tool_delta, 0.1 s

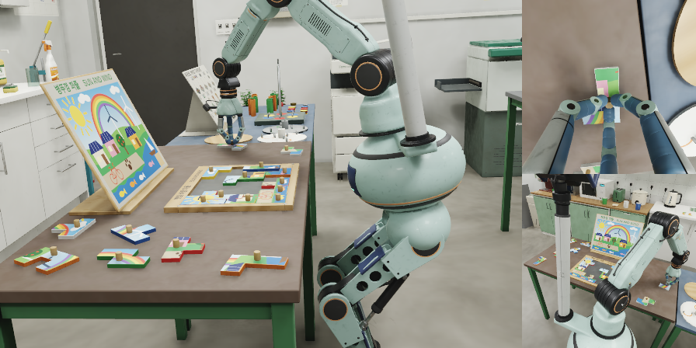R -124 376 1913, 0 100 1, 79 0 61, 7, tips 0 -11 146, 10 6 147, -10 6 147. Base. Camera 402, -1 26 97, 100 6 0

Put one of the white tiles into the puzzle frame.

R500500498500500500497t500516491i478487485m522487485 B500500500
